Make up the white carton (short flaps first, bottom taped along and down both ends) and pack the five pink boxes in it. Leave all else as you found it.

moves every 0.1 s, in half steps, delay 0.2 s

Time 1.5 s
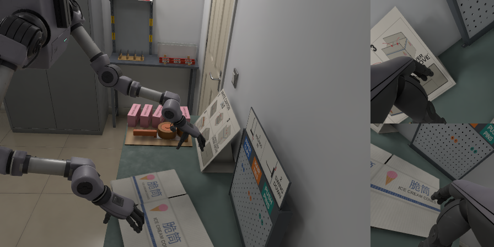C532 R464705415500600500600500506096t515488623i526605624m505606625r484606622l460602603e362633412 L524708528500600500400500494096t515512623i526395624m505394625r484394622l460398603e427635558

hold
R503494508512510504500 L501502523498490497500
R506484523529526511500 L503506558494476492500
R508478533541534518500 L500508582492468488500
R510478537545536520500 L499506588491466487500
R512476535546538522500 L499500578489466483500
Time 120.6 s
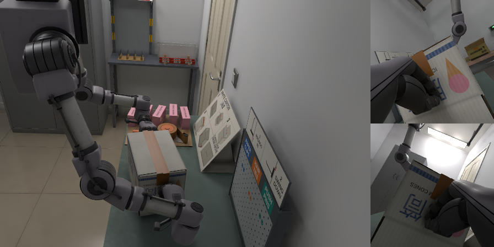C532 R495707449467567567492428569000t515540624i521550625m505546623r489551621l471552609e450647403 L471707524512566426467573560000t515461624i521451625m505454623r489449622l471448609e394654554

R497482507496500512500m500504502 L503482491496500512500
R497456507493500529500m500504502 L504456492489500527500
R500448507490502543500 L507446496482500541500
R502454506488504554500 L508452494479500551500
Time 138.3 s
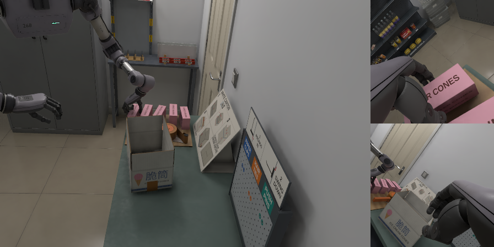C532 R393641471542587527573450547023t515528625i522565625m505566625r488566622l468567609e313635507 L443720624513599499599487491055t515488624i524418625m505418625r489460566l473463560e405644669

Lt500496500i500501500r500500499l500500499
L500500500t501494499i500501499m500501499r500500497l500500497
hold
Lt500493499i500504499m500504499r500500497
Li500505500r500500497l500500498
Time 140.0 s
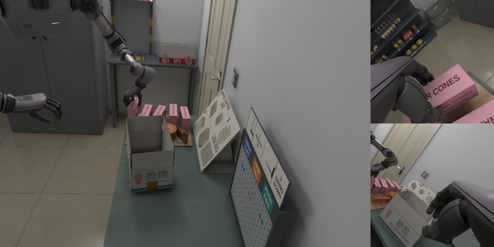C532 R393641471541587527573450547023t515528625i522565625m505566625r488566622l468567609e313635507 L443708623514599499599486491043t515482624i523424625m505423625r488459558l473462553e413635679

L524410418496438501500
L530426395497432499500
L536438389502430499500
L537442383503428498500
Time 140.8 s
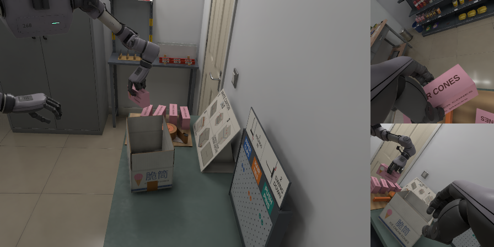C532 R393641471542587527573450547023t515528625i522565625m505566625r488566622l468567609e313635507 L455668590513598512571482568043t515482624i523424625m505424625r488458557l472461553e431631668

L543482377496432505500
L544494376497430502500
L543502377499432498500
L543504377499434496500
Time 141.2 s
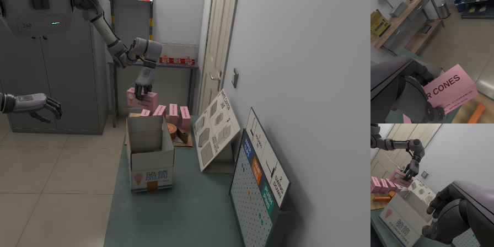C532 R393641471542587527573450547023t515528625i522565625m505566625r488566622l468567609e313635507 L463661564502599516528484595043t515482624i523424625m505424625r488458557l472461553e425645634

L540504381498438494500
L526502424498460494500
L510502472
L502504499
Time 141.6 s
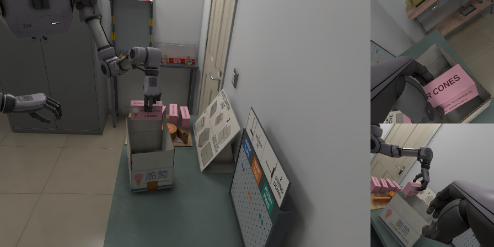C532 R393641471542587527573450547023t515528625i522565625m505566625r488566622l468567609e313635507 L472662538495599514481485597043t515482624i523424625m505424625r488458557l472461553e417644603

hold
L500506500
L503544501
L503588501
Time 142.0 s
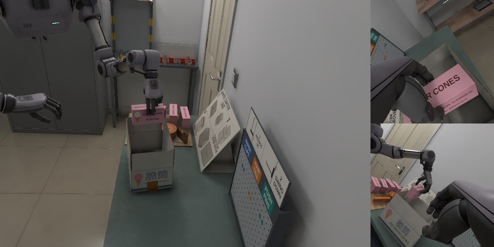C532 R393641472541587527573450547023t515528625i522565625m505566625r488566622l468567609e313635507 L473662535495599513473486595043t515482624i523424625m505424625r488458557l472461553e415643599

L501612502
L501616502
L501612502
L500610500499502498500
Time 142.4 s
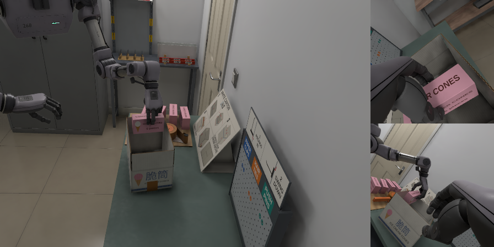C532 R393641471541587527573450547023t515528625i522565625m505566625r488566622l468567609e313635507 L473674535495599514474486595043t515482624i523424625m505424625r488458557l472461553e412645602

L500606500
L500600500
L500590500
L500578500
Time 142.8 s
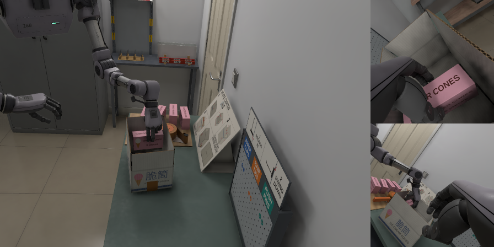C532 R393641471541587527573450547023t515528625i522565625m505566625r488566622l468567609e313635507 L473698535496599514474486596043t515482624i523424625m505424625r488458557l472461553e410647604

L500556500
L499538498
L499520498
hold
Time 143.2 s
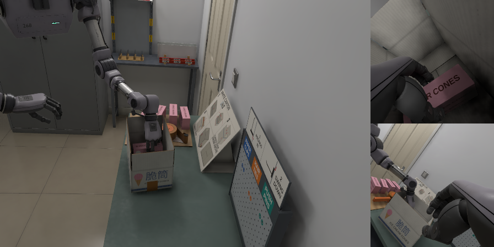C532 R393641471542587527573450547023t515528625i522565625m505566625r488566622l468567609e313635507 L473717535496599513474486596043t515482624i523424625m505424625r488458557l472461553e412645601

hold
Lt500495500i500503500m500502500
Lt500498500i500501500m500501500
Lt500501500i500499500m500499500
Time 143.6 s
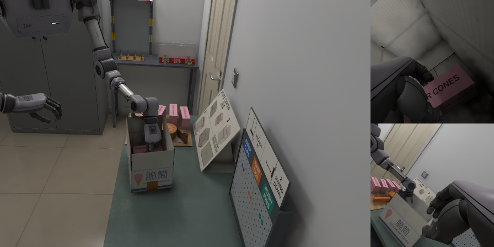C532 R393641471542587527573450547023t515528625i522565625m505566625r488566622l468567609e313635507 L473720534496599513474486596043t515482624i523424625m505424625r488458557l472461553e412645601

hold
Lt500501500i500499500m500499500
Lt500501500i500499500m500499500
Lt500503500i500497500m500497500
hold
Lm500499500
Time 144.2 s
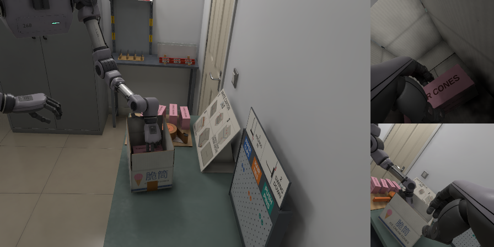C532 R393641471542587527573450547023t515528625i522565625m505566625r488566622l468567609e313635507 L473720534496599513474486596047t515484624i523422626m505422625r488458557l472461553e412645601

Li500499500r500501503l500501503
Lr500501505l500501504
Lr500501505l500501505
Lm500499500r500501505l500501504
Lr500501504
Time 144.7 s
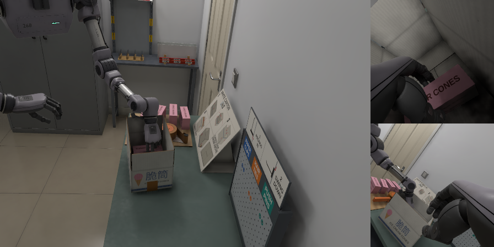C532 R393641471542587527573450547023t515528625i522565625m505566625r488566622l468567609e313635507 L473720534496599513474486596051t515486624i524420626m505420625r488459558l473461554e412645601

hold
Lr500500502l500500501
hold
L500498500t500502500i500499500m500499500
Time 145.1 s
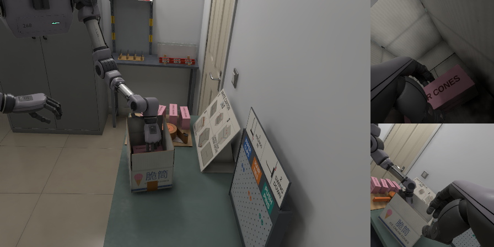C532 R393641471542587527573450547023t515528625i522565625m505566625r488566622l468567609e313635507 L473720534496599513474486596052t515486624i524420626m505419625r489460565l473463559e412645601

L498480501t500504500i500497500m500497500
L499460503i500497500
L499442503
L500430500
L502416499
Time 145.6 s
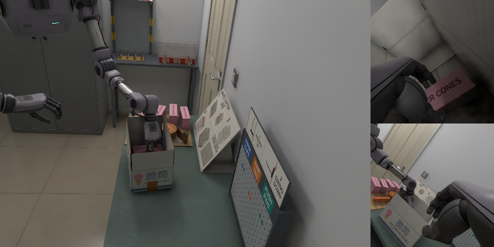C532 R393641471542587527573450547023t515528625i522565625m505566625r488566622l468567609e313635507 L473717535496599513474486596056t515489624i524418626m505418625r489460566l473463559e411646602

L501408502501500502500
L501390502
L502372503501502502500
L499380530506516498500
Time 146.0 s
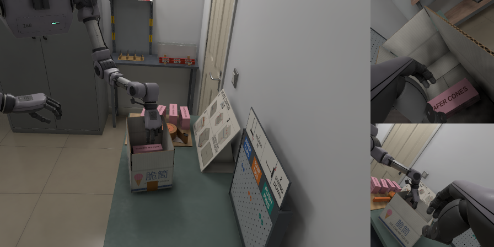C532 R393641471542587527573450547023t515528625i522565625m505566625r488566622l468567609e313635507 L473698535496599513474486596059t515490624i524417626m505416625r489460566l473463559e410647604

L492402566512534497500
L483444603517552496500
L480482624518564495500
L479510637517572496500
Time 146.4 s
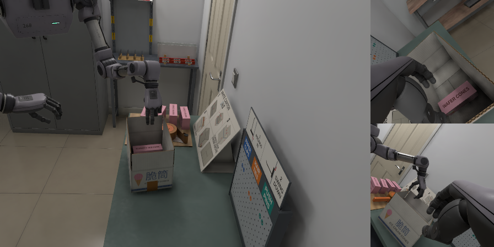C532 R393641471542587527573450547023t515528625i522565625m505566625r488566622l468567609e313635507 L473674542500599517485483597059t515490624i524417626m505416625r489460566l473463559e414646607

L478524635514576500500
L479538637513580501500
L481550629509578503500
L482560630506582508500
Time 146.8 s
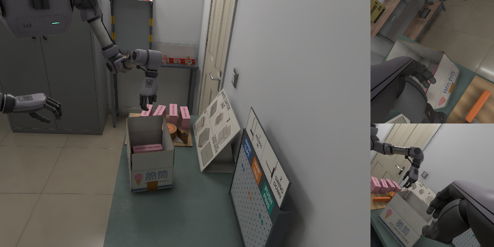C532 R393641471542587527573450547023t515528625i522565625m505566625r488566622l468567609e313635507 L469673570515596525534471590059t515490624i524417626m505416625r489460566l473463559e420648632

L482562628502584511500
L486564625500584514500
L485562621498582518500
L487560620495582521500
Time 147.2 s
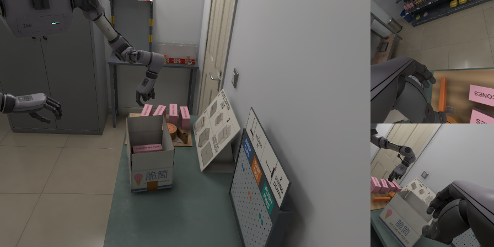C532 R393641471542587527573450547023t515528625i522565625m505566625r488566622l468567609e313635507 L465684597525595517579470553059t515490624i524417626m505416625r489460566l473463559e424640661

L488554612493576522500
L492536573497550517500
L496514527498520508500
hold
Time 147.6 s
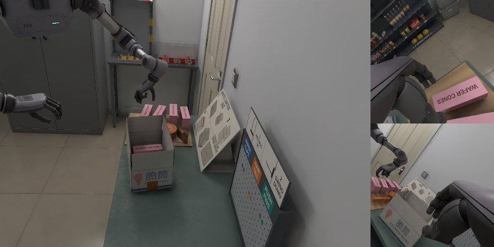C532 R393641471542587527573450547023t515528625i522565625m505566625r488566622l468567609e313635507 L462696619518598502598482506059t515490624i524417626m505416625r489460566l473463559e426630676

hold
L504532499501498497500
L504562499502498496500
L501570497
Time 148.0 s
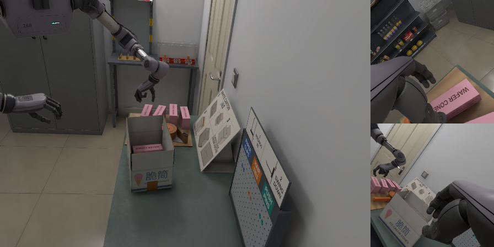C532 R393641471542587527573450547023t515528625i522565625m505566625r488566622l468567609e313635507 L461699625513599498599487491059t515490624i524417626m505416625r489460566l473463559e426630676

L501558497
L502544499
L500536500
L500530500
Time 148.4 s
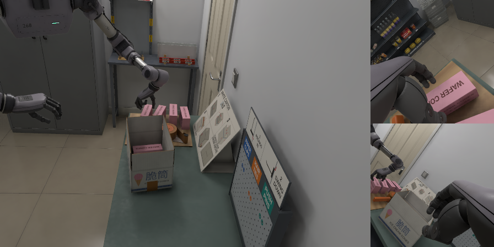C532 R393641471541587527573450547023t515528625i522565625m505566625r488566622l468567609e313635507 L462712625514599499599486492059t515490624i524417626m505416625r489460566l473463559e420639667

L500528500
L500516500
L500504500
L500500500
